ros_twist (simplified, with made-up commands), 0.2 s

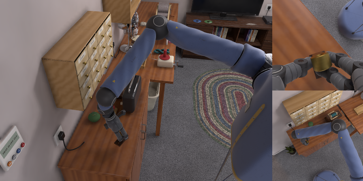R 758 36 93, -18 -19 -97, -80 59 3, 9, tips 0 -17 175, 15 23 178, -15 6 173. Camera 424 762 1074, 24 -73 -63, -95 -32 0

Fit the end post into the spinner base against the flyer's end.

twist: {linear: {x: 0.056, y: -0.097, z: 0.041}, angular: {x: 0.14, y: -0.38, z: -0.26}}
gripper: {position: 0.000}
thumb: {thumb_x: 0.000, thumb_y: 0.000, thumb_z: 0.000}
index: {index_x: 0.000, index_y: 0.000, index_z: 0.000}
middle: {middle_x: 0.000, middle_y: 0.000, middle_z: 0.000}
